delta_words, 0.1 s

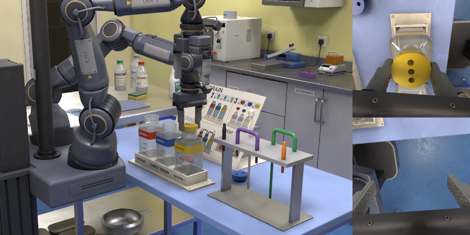R 45 264 1409, 0 100 0, 63 0 -78, 110. L 49 479 1661, 0 100 0, -84 0 -54, 56. Base. Camera 1534, 0 26 97, 100 -1 0

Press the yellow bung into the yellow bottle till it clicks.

R right 0 L up 1 tipaway 0 open 24 B500500500
